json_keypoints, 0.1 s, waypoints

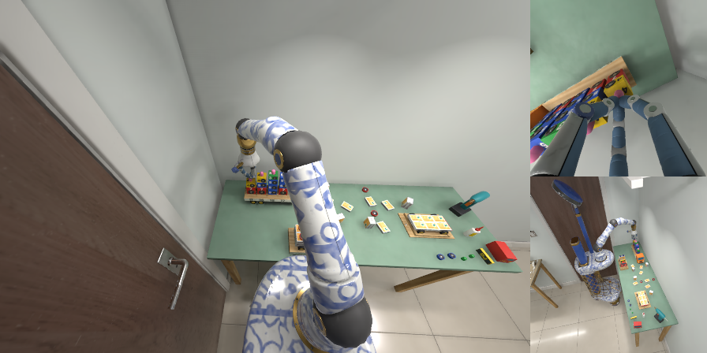R 562 258 185, 1 1 -100, 86 52 1, 0, tips 0 -7 148, 7 4 147, -7 4 147. Base. Camera 18 156 800, 66 4 -75, 6 -100 0
{"arm": {"points": [561.0, 257.7, 305.2, 553.6, 253.2, 185.1, 570.7, 263.5, 185.3], "thumb": [0.0, -6.9, 147.5], "index": [6.7, 4.2, 147.4], "middle": [-6.7, 4.3, 147.4]}, "base": [0.0, 0.0, 0.000]}

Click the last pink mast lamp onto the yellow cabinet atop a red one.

{"arm": {"points": [561.8, 257.1, 305.0, 553.4, 252.4, 185.0, 570.8, 263.1, 185.0], "thumb": [0.0, -1.5, 145.0], "index": [1.4, 0.6, 144.2], "middle": [-1.4, 0.7, 144.3]}, "base": [-0.2, 0.6, 0.000]}
